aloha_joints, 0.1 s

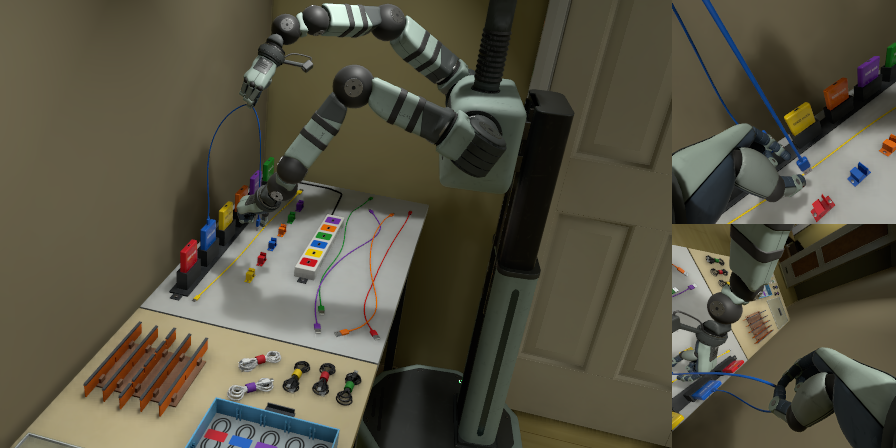R joints 128 -5 56 55 27 -41 -85, 600 109 411, 33 -4 -94, 12 99 0, 0, tips 15 34 91, 16 44 91, 5 38 53, -8 36 47. L joints 115 -3 -13 92 -39 13 2, 571 125 119, -7 -40 -91, -98 19 -1, 13, tips 12 -21 105, 13 -58 105, 6 -37 62, -9 -34 56. Torso joints 771. Base. Camera 252 1654 945, 7 -88 -46, -99 -12 10
[2.010, -0.044, -0.232, 1.608, -0.687, 0.226, 0.030, 0.17, 0.012, -0.021, 0.105, 0.013, -0.058, 0.105, 0.006, -0.037, 0.062, -0.009, -0.034, 0.056, 2.242, -0.095, 0.976, 0.953, 0.465, -0.716, -1.479, 0.00, 0.015, 0.034, 0.091, 0.016, 0.044, 0.091, 0.005, 0.038, 0.053, -0.008, 0.036, 0.047, 0.771, 0.000, 0.000, 0.000]

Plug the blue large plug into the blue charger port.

[2.002, -0.061, -0.216, 1.614, -0.670, 0.247, 0.038, 0.17, 0.013, -0.021, 0.105, 0.013, -0.058, 0.105, 0.005, -0.037, 0.062, -0.009, -0.034, 0.055, 2.242, -0.095, 0.976, 0.952, 0.465, -0.716, -1.479, 0.00, 0.015, 0.040, 0.087, 0.017, 0.038, 0.088, 0.005, 0.037, 0.053, -0.008, 0.036, 0.047, 0.771, 0.000, 0.000, 0.000]
